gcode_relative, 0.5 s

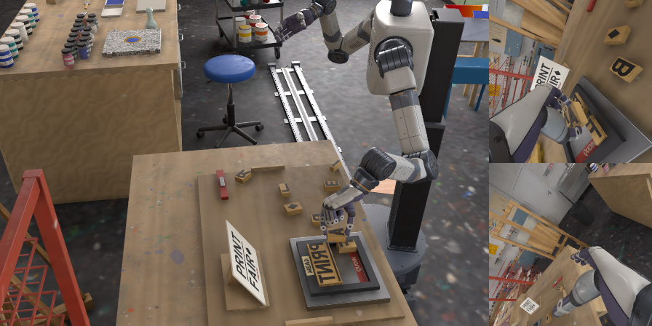R 436 -72 360, 10 98 -14, 93 -15 -35, 96, tips 15 -12 123, 21 106 124, 4 106 125, -13 107 122, -28 104 102. L 226 734 100, -5 42 -91, -99 -12 0, 29, tips 15 -16 124, 15 -76 125, 7 -44 64, -9 -41 57, -21 -40 52. Base. Camera 292 1808 1092, 14 -80 -58, -99 -16 -2

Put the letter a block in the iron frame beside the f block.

T2 G91 G1 X-34.9 Y24.3 Z-14.9 A-0.1 B0.1 C6.7 S13.9
T2 M100 (middle) 0.0 -1.0 -0.7
T2 M100 (ring) -0.7 -2.1 -1.9
T2 M100 (little) -0.4 -1.1 -0.1
